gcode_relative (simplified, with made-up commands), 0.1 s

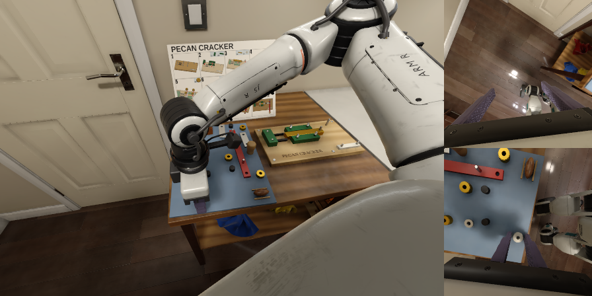R 347 -91 24, 0 0 -100, -95 33 0, 36. L 347 349 190, 0 0 -100, 33 -94 0, 128. Base. Head -29 46. Camera 140 -40 438, 61 -34 -72, -49 -87 0

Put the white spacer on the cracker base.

T1 G91 G1 X0.2 Y-0.2 Z-0.5
